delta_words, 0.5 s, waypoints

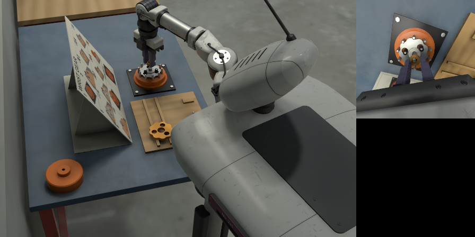R -89 1113 1500, 0 100 0, 71 0 -71, 22. Base. Camera 1208, 1 68 73, 100 -2 0

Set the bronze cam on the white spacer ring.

R down 13 tipaway 0 close 10
